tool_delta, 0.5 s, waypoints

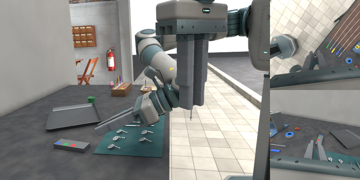R -104 237 516, -90 43 9, 10 1 100, 15. L 100 112 351, 1 100 0, -81 1 -58, 20. Camera 322, -1 24 97, 100 4 0

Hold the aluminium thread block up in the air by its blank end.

R505519556483501507544 L500500500500500500480
